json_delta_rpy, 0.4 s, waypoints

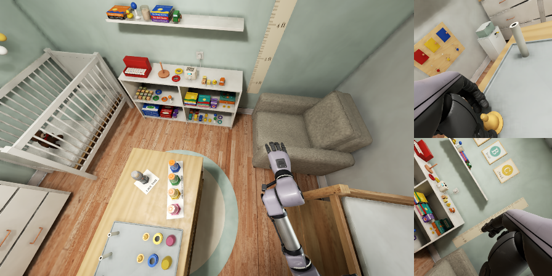R 408 -370 1163, 42 -38 -82, 89 2 45, 96, tips 15 -12 123, 26 105 124, 5 106 125, -16 106 122, -40 102 103. L -107 455 818, 0 0 -100, 66 -76 0, 37, tips 15 -21 124, 23 -72 125, 5 -73 125, -11 -40 66, -27 -38 60. Base. Camera 224 -13 1800, 48 -9 -87, -19 -98 0

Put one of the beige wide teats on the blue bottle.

{"right": {"position": {"x": -0.5, "y": 1.0, "z": 0.3}, "rotation": {"roll": 0.6, "pitch": 0.3, "yaw": -0.6}}, "left": {"position": {"x": 0.0, "y": 0.0, "z": -12.0}, "rotation": {"roll": 0.0, "pitch": 0.1, "yaw": 0.0}, "grip": 0.25, "thumb": {"thumb_x": 0.0, "thumb_y": -6.4, "thumb_z": 0.0}, "index": {"index_x": -0.3, "index_y": 7.7, "index_z": 0.0}, "middle": {"middle_x": 0.0, "middle_y": 7.8, "middle_z": 0.0}, "ring": {"ring_x": 0.0, "ring_y": 0.2, "ring_z": 0.4}, "little": {"little_x": 0.0, "little_y": 0.0, "little_z": -1.3}}, "base": {"forward": 0.1, "left": 0.0, "turn_left": 0.0}}
